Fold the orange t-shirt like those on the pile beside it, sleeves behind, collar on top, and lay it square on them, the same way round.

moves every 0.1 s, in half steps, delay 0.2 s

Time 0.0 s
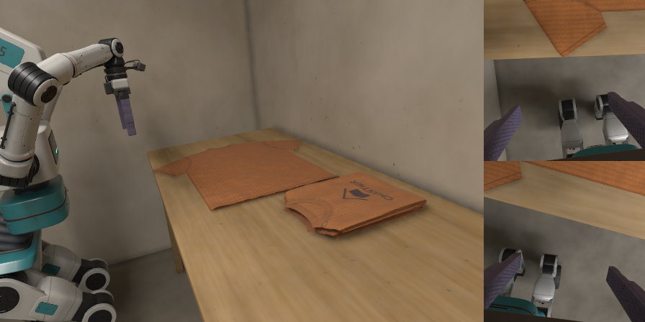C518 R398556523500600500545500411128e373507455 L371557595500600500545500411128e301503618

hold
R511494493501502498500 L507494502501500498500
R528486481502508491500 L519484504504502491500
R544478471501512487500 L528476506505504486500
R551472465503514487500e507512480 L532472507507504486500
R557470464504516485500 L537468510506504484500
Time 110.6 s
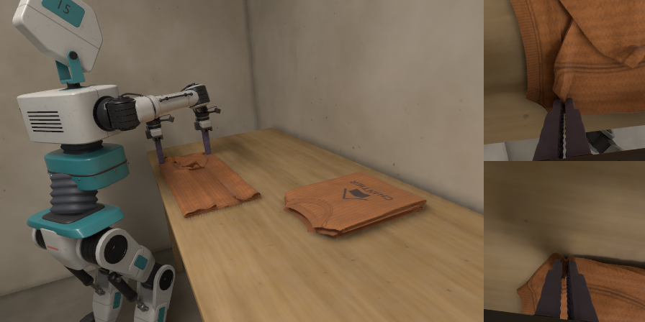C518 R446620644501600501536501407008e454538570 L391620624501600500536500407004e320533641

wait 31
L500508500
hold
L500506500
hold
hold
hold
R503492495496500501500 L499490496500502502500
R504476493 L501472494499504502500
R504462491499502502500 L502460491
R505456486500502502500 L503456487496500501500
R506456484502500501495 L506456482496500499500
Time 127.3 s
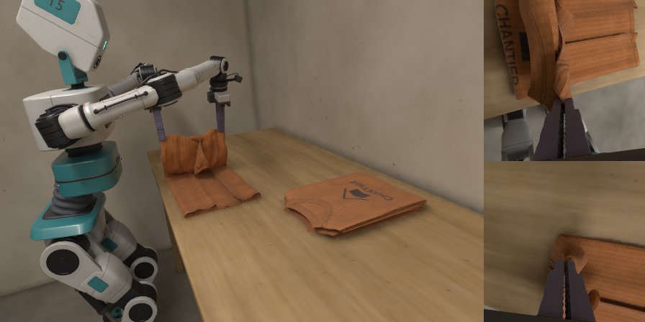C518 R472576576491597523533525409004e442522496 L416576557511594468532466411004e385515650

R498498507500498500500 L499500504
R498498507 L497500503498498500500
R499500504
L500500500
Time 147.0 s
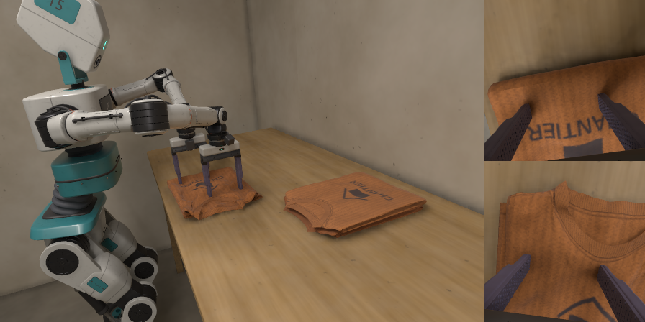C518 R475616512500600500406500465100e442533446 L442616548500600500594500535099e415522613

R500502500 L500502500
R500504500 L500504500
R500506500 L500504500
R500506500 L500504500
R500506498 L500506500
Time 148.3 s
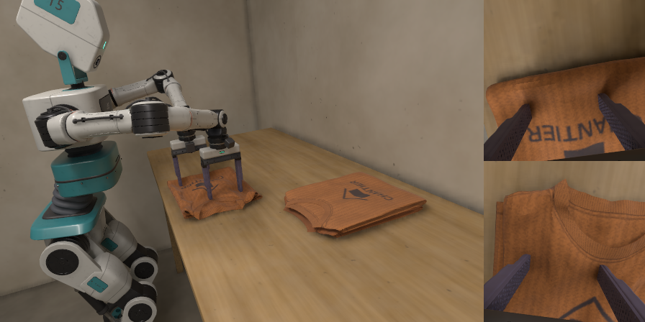C518 R474618512500600500406500465100e442534446 L442618548500600500594500535099e415524612

L502504500
hold
hold
hold
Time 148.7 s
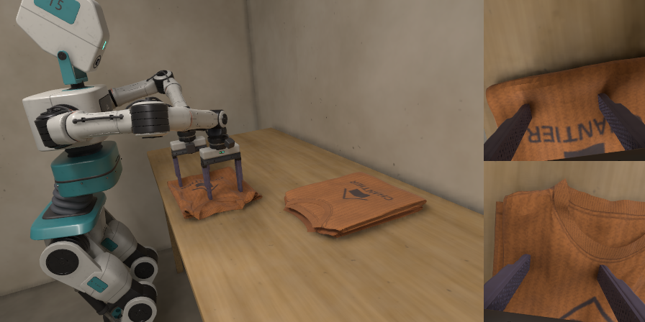C518 R474618512500600500406500465100e442534446 L442619548500600500594500535099e415524612

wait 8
R500504500 L500504500
hold
hold
hold
R500506500500502500500 L503504503
R502506500500506500500 L508504506500502500500
R504504499500508500500 L513504509500506500500
R504504499500510500500 L517504512500510498500
R504504499500512498500 L520504514500510498500
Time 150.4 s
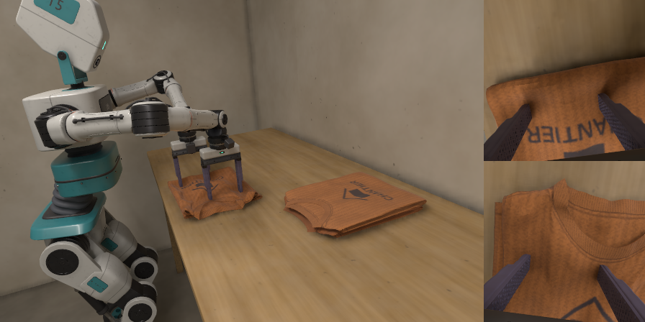C518 R474618512500600500406500466100e442534446 L443619548500600500594501534100e415525613

R502504500500514498500 L520504516501512498500
R502506501500514500500 L522504515502514500500
R502506501500514500500 L525504517502514500500
R502504500500516500500 L525506517501514498500
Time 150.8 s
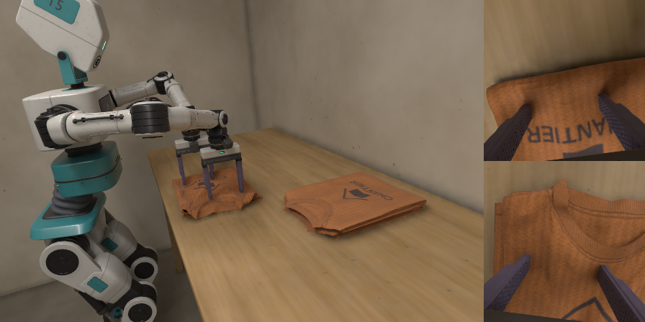C518 R475618512500600500403500474100e442534446 L446619550500600499596500527100e415526614

R502504500500518500500 L525504517501516498500
R501504498500518500500 L527504516501518498500
R500504498500518498500 L529506516500518498500
R500504498500520498500 L529504516500518498500
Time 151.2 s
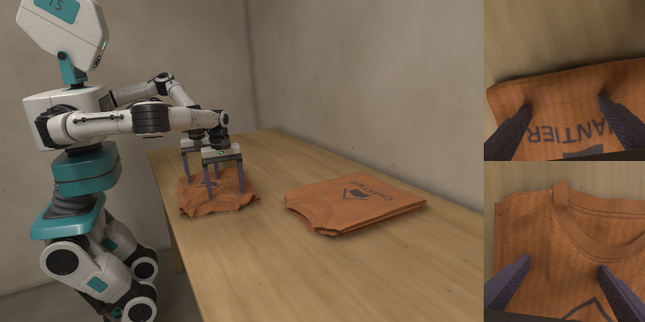C518 R475618512500600500401500485100e442534447 L451619553499600500599501516100e415527615

R498506499500522500500 L529504516501520498500
R498506499500522500500 L530506515501520498500
R496504499500522500500 L532506513501522498500
R494504499500522500500 L531506511501522498500
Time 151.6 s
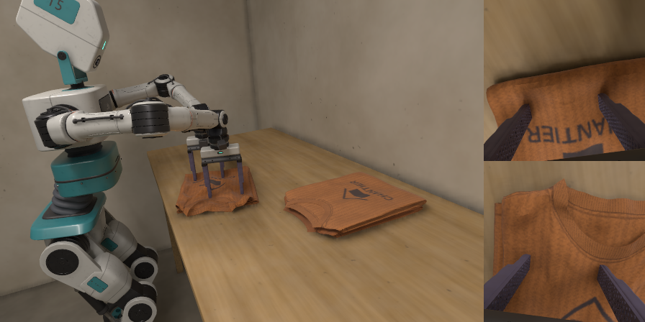C518 R475618512500600500400500496100e442534446 L456619556499600499600501504100e415529615

R492506500500524500500 L531506511501524498500
R491506498500524500500 L531504509500524498500
R489504498500524500500 L533504508500524498500
R487504499500526500500 L532506507501524498500
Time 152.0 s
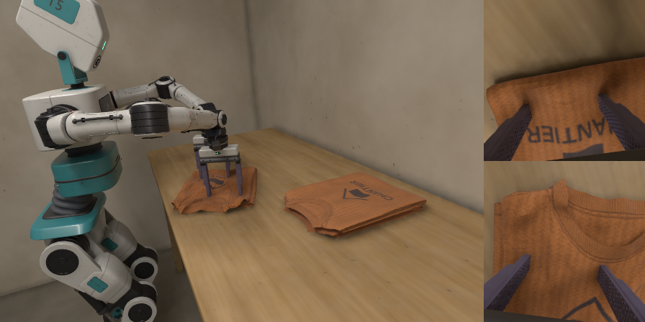C518 R474618511500600500401500514100e442534446 L462619558499600500599501486100e416531613

R485506497500526500500 L530506503501524496500
R487506497500522500500 L525506500499522496500
hold
L507506502
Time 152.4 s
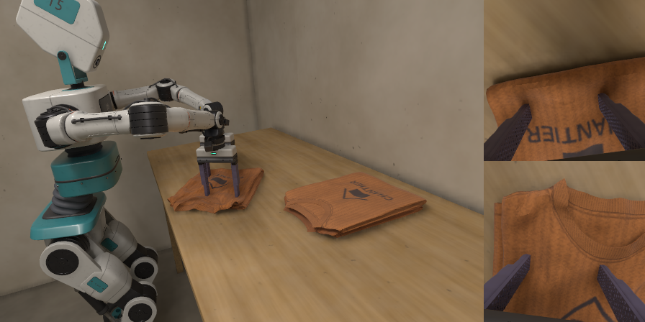C518 R471618511500600500405500532100e441534444 L468619559499600500595501469100e417533610

hold
L504506501
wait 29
R494506499498510500500 L513506501501510498500
R485506497498520500500 L525504500501522496500
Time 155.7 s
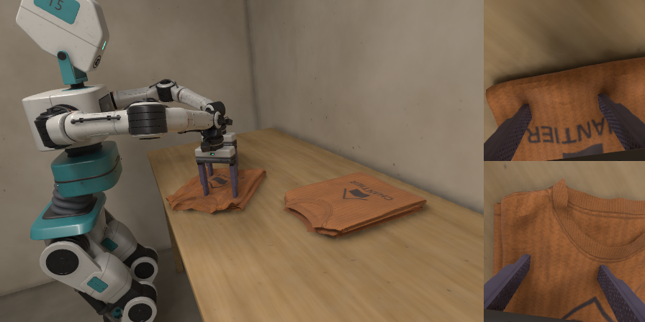C518 R470618511500600500407500536100e441534444 L470619559499600500593501464100e417534609

R479506499498524500500 L528504497501526496500
R479506497500526500500 L525506494499526496500
R477506497500526500500 L525506492500526498500
R475506498498526500500 L524504490500526498500
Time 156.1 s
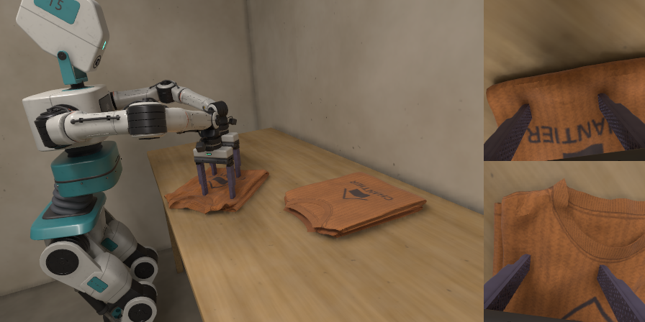C518 R468618511500600500412500547100e441534443 L474619559500600500588500453100e418535606

R475506498498526500500 L521506487499526496500
R472506496498526500500 L519506485499526496500
R472506496500526500500 L517504484500526498500
R472506496500526500500 L516506482500526498500
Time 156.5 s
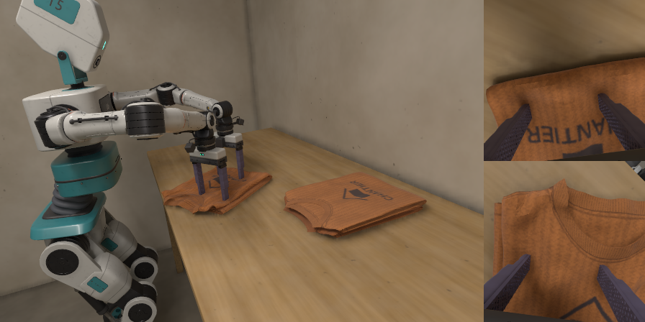C518 R463618511500600500422500563100e440534442 L478619557500600500578500438100e419537601

R470506497499524502500 L514506480500526498500
R470506497499524502500 L511504479500524498500
R470506497498524500500 L509504477498524499500
R468506497498524500500 L506504476498524499500
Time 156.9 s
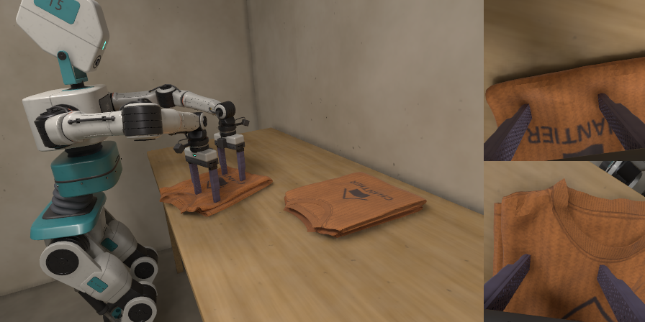C518 R458618510500600500435500576100e439534440 L481619553500600501565500424100e420538595

R468506497499522502500 L506506474498524499500
R468506497499522502500 L504506472498522499500
R468506497499522502500 L501504471498522499500
R470506495498520500500 L499504471498522499500
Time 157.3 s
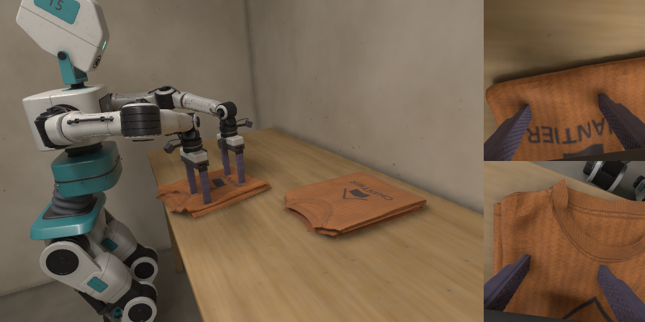C518 R452618510500600500449500586100e439534438 L482619549500600500551500414100e420540589

R472506494498516500500 L496506474498518499500
R474506494499512502500 L493506479498512499500
R475506492499508502500 L488504482498508499500
R477506491 L484504485
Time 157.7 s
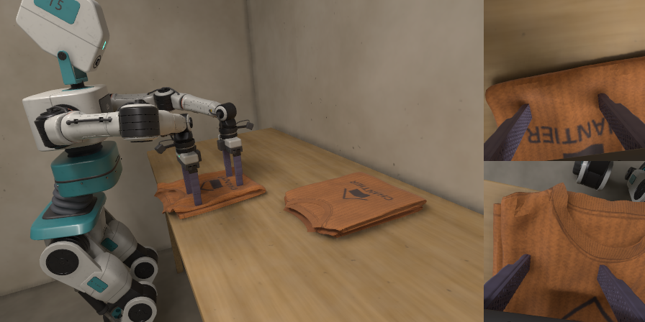C518 R446618510501600500462500593100e438534437 L481619543500600500538500407100e420540585

R479506489 L485506489
R479506489 L484506492
R481506488 L483506490
R481506490 L483506490
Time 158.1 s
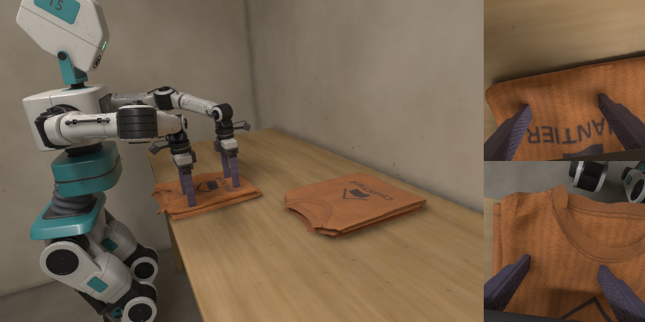C518 R442618509500600500466500594100e437534436 L479619541501600500534500406099e420539587

R483504490 L484506492
R483506490 L486506493
R486506491 L488506493
R486504493 L488506493
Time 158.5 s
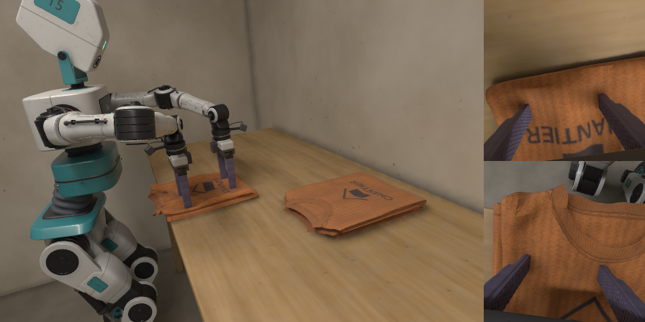C518 R439618507500600500466500594100e436534434 L475619539501600500534500406099e420538589

R488504493
L495506497
hold
hold
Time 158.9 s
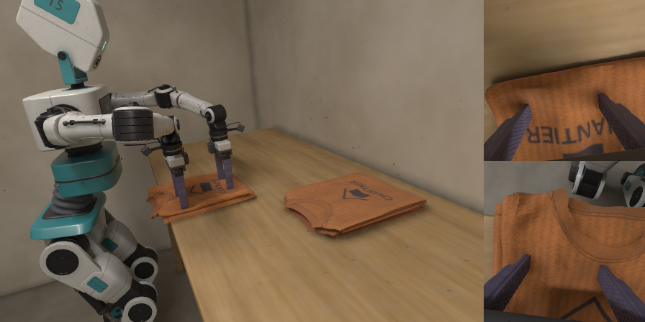C518 R437618506500600500466500594100e436534433 L473619538501600500534500406099e420538590

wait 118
L497506497
R493506496 L493504496
R488506495 L490506494
R486504493 L490506494
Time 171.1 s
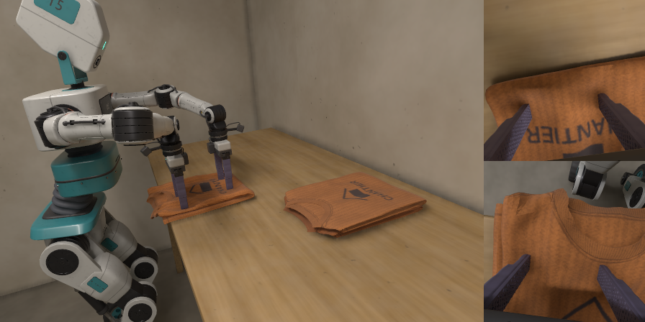C518 R436618506500600500466500594100e436534433 L473619538501600500534500406099e420538590

R486504493 L488506495
R488506493 L488506495
R490506494 L491504496
hold
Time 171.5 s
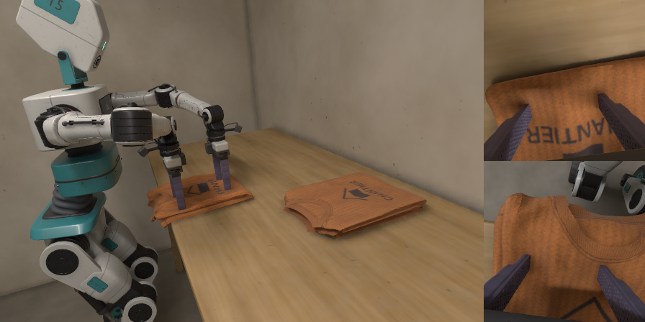C518 R434618505500600500466500594100e435534432 L471619537501600500534500406099e420537591

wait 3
L498506499
R495498497 L498498499
R495480497 L498480499499498502500
R497464497498498500500 L500462498
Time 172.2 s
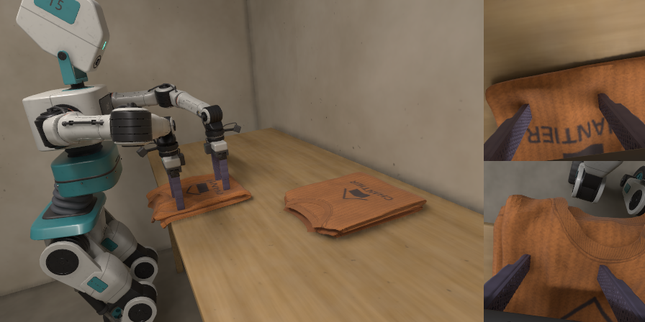C518 R434618505500600500466500594100e435534432 L470619537501600500534500406099e420537592

R500458498500494500500 L500456500498496500500
R502458500500490498500 L499458502500492498500
R506458501499486494500 L496462507501484496500
R510458500500480492500 L494464516501478494500
